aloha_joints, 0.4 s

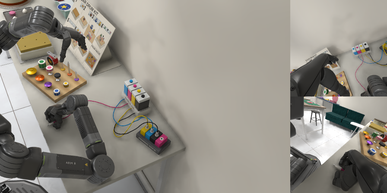R joints 68 36 -57 116 96 -79 -10, 360 -35 -4, -34 2 -94, 5 100 0, 11, tips 18 28 106, 17 66 108, 6 43 74, -10 40 66, -21 39 59. L joints 130 -2 -59 71 68 -115 66, 500 -69 362, 0 0 -100, -100 0 0, 96, tips 15 12 123, 21 -106 124, 4 -106 125, -13 -107 122, -28 -104 102. Torso joints 141. Base. Camera -129 -888 1160, 57 40 -71, 64 -77 8
[2.274, -0.042, -1.033, 1.240, 1.196, -2.010, 1.148, 1.00, 0.015, 0.012, 0.123, 0.021, -0.106, 0.124, 0.004, -0.106, 0.125, -0.013, -0.107, 0.122, -0.028, -0.104, 0.102, 1.195, 0.621, -0.998, 2.017, 1.674, -1.386, -0.176, 0.12, 0.018, 0.028, 0.106, 0.017, 0.066, 0.108, 0.006, 0.043, 0.074, -0.010, 0.040, 0.066, -0.021, 0.039, 0.059, 0.141, 0.000, 0.000, 0.000]

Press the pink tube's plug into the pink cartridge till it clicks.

[2.275, -0.042, -1.033, 1.239, 1.196, -2.010, 1.147, 1.00, 0.015, 0.012, 0.123, 0.021, -0.106, 0.124, 0.004, -0.106, 0.125, -0.013, -0.107, 0.122, -0.028, -0.104, 0.102, 1.192, 0.621, -0.999, 2.015, 1.673, -1.384, -0.179, 0.03, 0.018, 0.033, 0.106, 0.018, 0.058, 0.108, 0.007, 0.043, 0.074, -0.010, 0.040, 0.065, -0.022, 0.039, 0.059, 0.140, 0.000, 0.000, 0.000]
